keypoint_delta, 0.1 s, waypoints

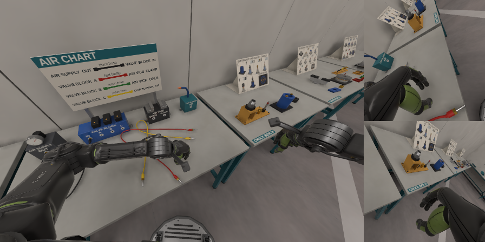R 396 427 283, 0 100 1, 55 -1 83, 28, tips 15 25 124, 24 68 125, 6 68 125, -10 40 66, -21 39 60. L -3 539 283, -3 100 -4, -65 -5 -76, 28, tips 15 -26 124, 23 -68 125, 6 -68 126, -10 -41 66, -21 -39 59. Base. Camera 629, 0 70 71, 100 0 0

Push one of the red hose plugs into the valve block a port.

R500500500497501497502501504t500499500i500500500m500501500r500500499l500500500 L484534466498501497503501504t500501500i500500500m500500500r500499499l500500500 B500500499
